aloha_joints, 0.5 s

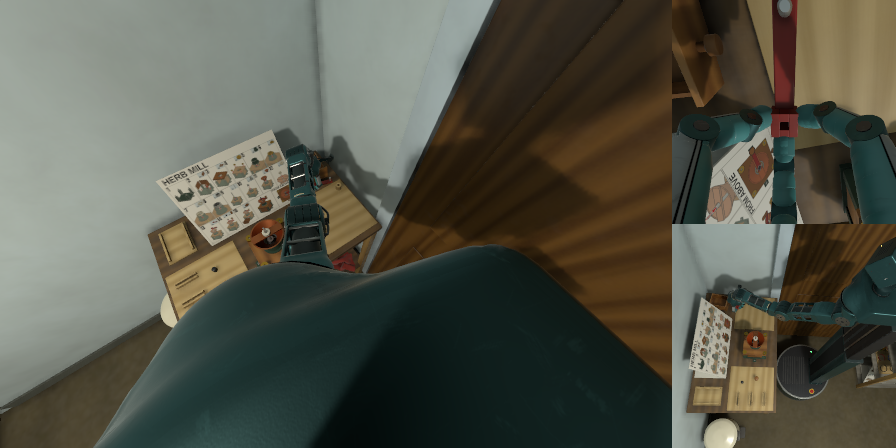R joints 24 43 43 -15 -49 -156, 607 -254 902, 0 0 -100, -75 67 0, 17, tips 0 -18 152, 17 10 152, -11 6 150. Torso joints 777. Base. Camera 83 -35 1651, 38 -25 -89, -55 -84 0
[0.412, 0.752, 0.750, -0.268, -0.849, -2.715, 0.11, 0.000, -0.018, 0.152, 0.017, 0.010, 0.152, -0.011, 0.006, 0.150, 0.777, 0.000, 0.000, 0.000]

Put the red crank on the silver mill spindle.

[0.412, 0.763, 0.703, -0.277, -0.814, -2.701, 0.01, 0.000, -0.002, 0.144, -0.002, -0.005, 0.140, 0.001, -0.001, 0.143, 0.807, 0.000, 0.000, 0.000]
